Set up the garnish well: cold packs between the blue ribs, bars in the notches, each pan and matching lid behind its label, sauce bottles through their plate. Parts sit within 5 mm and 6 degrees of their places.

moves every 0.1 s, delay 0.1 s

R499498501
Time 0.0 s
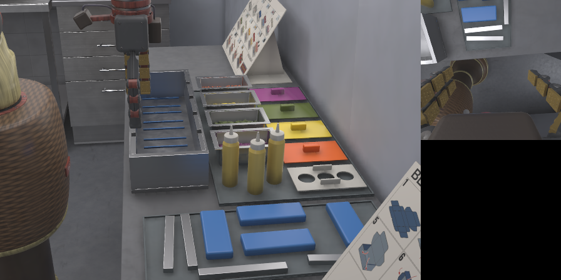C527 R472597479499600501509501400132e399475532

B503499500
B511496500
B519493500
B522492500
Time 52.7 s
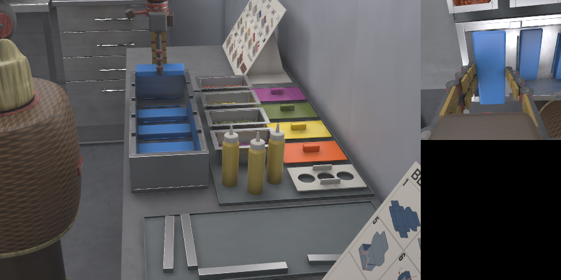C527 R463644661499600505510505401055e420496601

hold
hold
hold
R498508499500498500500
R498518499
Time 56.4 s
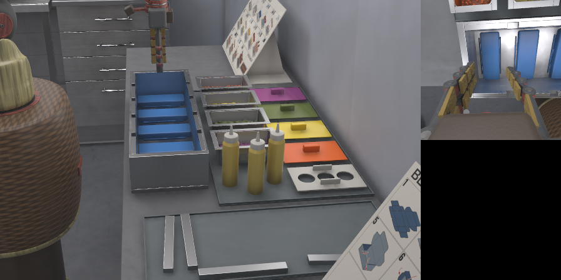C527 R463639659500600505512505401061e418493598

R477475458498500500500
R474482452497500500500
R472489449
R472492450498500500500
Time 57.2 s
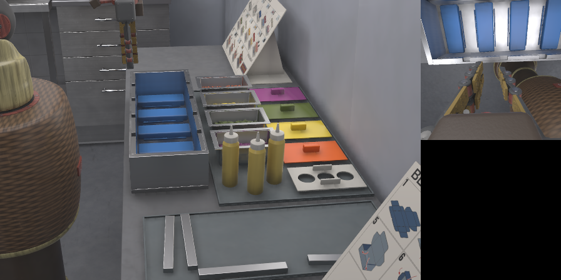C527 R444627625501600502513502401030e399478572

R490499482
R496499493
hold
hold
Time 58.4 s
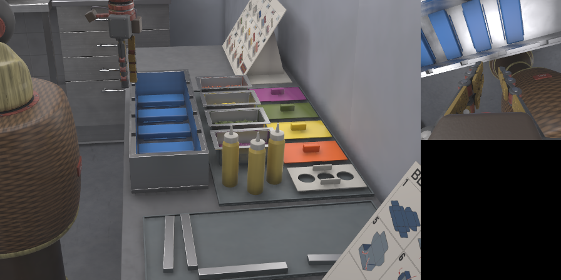C527 R448631596500600501488501401030e397477561

R522508443499520500500
R522508443498520499500
R522508442498520499500
R521508442498520499500
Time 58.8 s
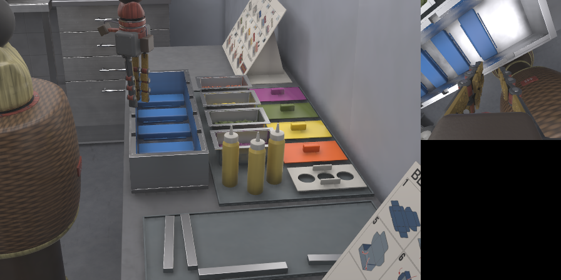C527 R458634574499600501462501408030e402478557

R521508442499520499500
R522509442498520499500
R522509442498520500500
R522510442498519500500
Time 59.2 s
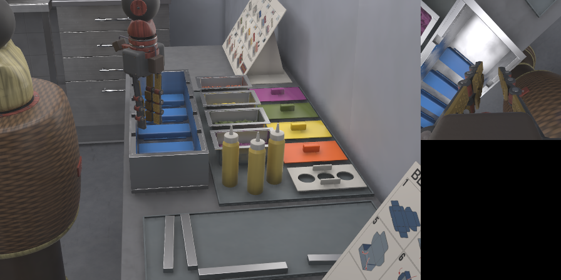C527 R467638552500600501438501422030e411480550

R522510442499520499500
R521511443499520499500
R521512443498520500500
R521514444498519500500
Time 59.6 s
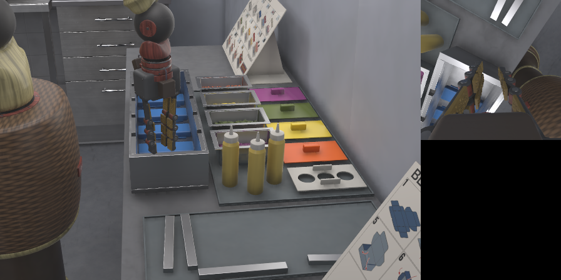C527 R476643529500600502419501441030e421485541

R522515445499519499500
R521518446499519499500
R521520447499519500500
R519524452498517500500
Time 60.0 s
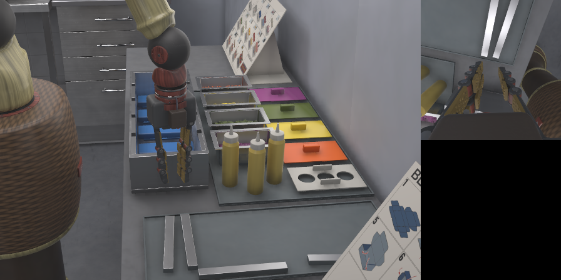C527 R485649508500600501406500465030e431492529

R516527459498514499500
R510526473498510499500
R505522486499506499500
R502512496
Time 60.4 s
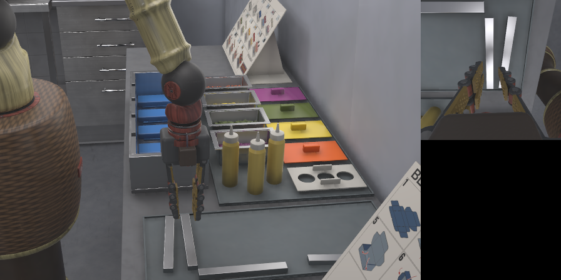C527 R492660491499600501401500484030e441502517

hold
hold
hold
hold
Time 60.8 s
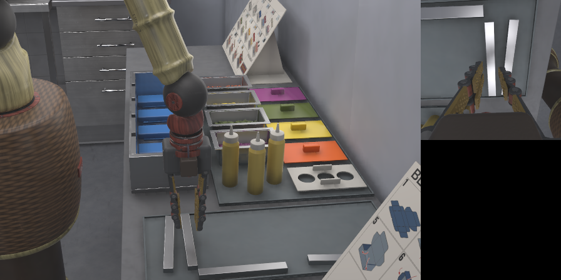C527 R492664490500600500401500486030e443505516

hold
hold
R499499502
R499499503
hold
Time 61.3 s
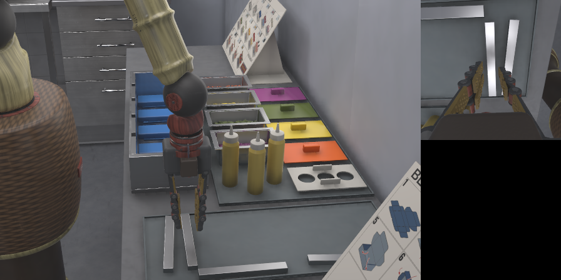C527 R493664490500600500401500486030e443505516

hold
hold
R500508498
R500518496
R499523496
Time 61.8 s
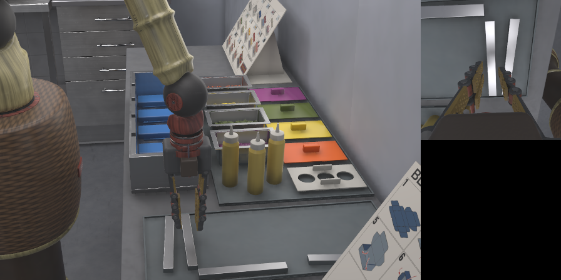C527 R493665490500600500401500486030e444506516

R499518499
R499509501
hold
hold
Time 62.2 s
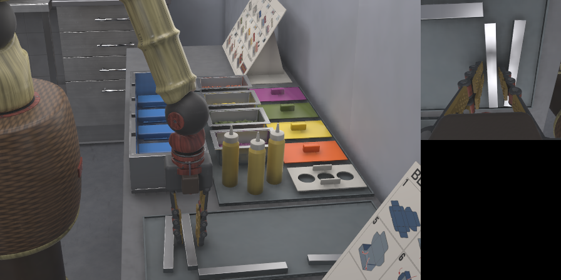C527 R493673489500600500401500486030e447512513

hold
hold
R499498500500500500483
hold
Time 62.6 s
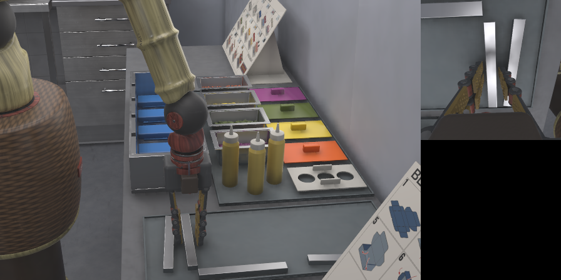C527 R493673489500600500401500486030e447511513

R499498501
hold
hold
hold
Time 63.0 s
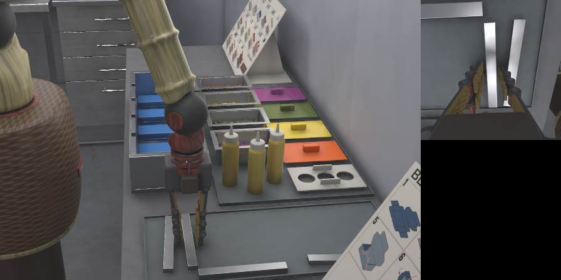C527 R493673489500600500401500486026e447511513

hold
hold
R499498501500500500491
hold
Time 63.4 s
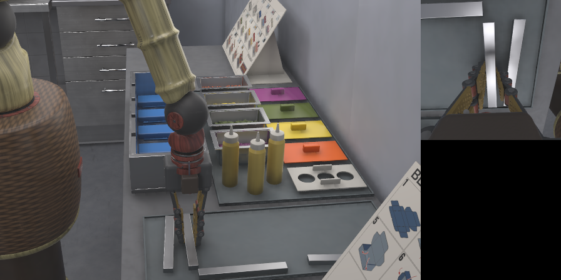C527 R493673489500600500401500486020e447511513

R499492501
R499479501
R498465505500498500500
R496454514499493500500
R493454524499487500500
